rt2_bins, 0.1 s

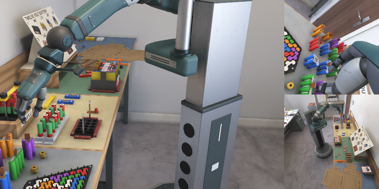R -43 761 1016, 19 8 -98, -39 92 0, 17, tips 15 25 124, 15 69 125, 7 44 74. Base. Camera -883 1056 1431, 71 -60 -37, -63 -77 4

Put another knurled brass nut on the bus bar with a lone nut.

0 128 128 125 128 128 128 211 128 128 128 128 128 128 128 128 128 128 128 128
